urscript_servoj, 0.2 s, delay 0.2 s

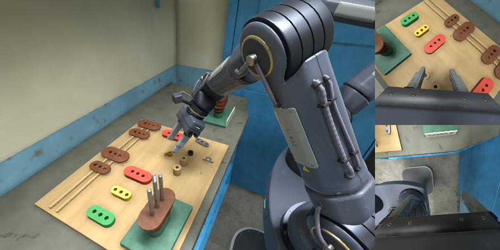R joints -3 -30 -3 113 -22 97 -2, 199 -321 288, 0 0 -100, 0 -100 0, 110. L joints -30 41 8 99 -64 65 -65, 498 59 120, 42 38 -82, 66 -75 0, 57. Torso joints 500. Base. Camera 250 502 534, 34 -76 -56, -91 -42 2
servoj([-0.0571, -0.5319, -0.0446, 1.9703, -0.3761, 1.7008, -0.0302]) # right
rq_move(0) # right
servoj([-0.5287, 0.7148, 0.1336, 1.7257, -1.1197, 1.1427, -1.1305]) # left
rq_move(124) # left
set_torso([0.500])
set_base([0.000, 0.000, 0.0000])

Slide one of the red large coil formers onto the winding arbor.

servoj([-0.5435, 0.8435, 0.1687, 1.6365, -1.2368, 1.0041, -1.2800]) # left
set_base([0.000, 0.000, -0.0001])
